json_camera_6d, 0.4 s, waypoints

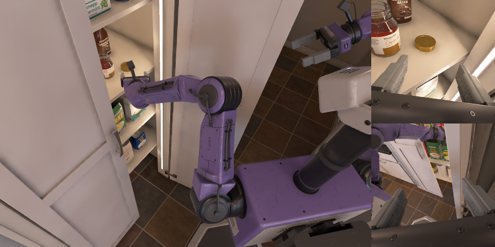R 364 -225 744, -89 31 32, -1 -73 68, 94. L -215 -199 991, -26 -49 83, 96 -11 24, 82. Camera 1800, 8 -62 -78
{"right": {"position": [0.364, -0.225, 0.744], "rotation": [-0.451, -0.607, -0.654, -0.009, -0.730, 0.684], "gripper": 0.094}, "left": {"position": [-0.215, -0.199, 0.991], "rotation": [0.021, -0.865, -0.501, 0.965, -0.114, 0.237], "gripper": 0.082}}

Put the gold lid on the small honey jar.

{"right": {"position": [0.364, -0.225, 0.744], "rotation": [-0.451, -0.607, -0.654, -0.010, -0.730, 0.684], "gripper": 0.094}, "left": {"position": [-0.236, -0.235, 0.999], "rotation": [-0.080, -0.869, -0.488, 0.927, -0.245, 0.285], "gripper": 0.079}}
